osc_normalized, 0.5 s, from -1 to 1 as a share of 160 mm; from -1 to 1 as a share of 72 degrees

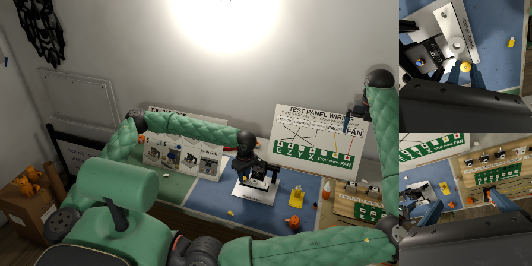R 638 -717 364, 0 0 -100, -12 -99 0, 110. L 572 -293 92, 0 0 -100, -76 65 0, 23. Base. Camera -412 -417 1078, 76 25 -60, 27 -96 -5

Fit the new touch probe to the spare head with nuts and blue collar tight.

[0.000, 0.000, 0.000, 0.000, 0.000, 0.000, -1.00, 0.003, -0.004, 0.000, 0.003, 0.003, -0.606, 0.76, 0.000, 0.000, 0.000]
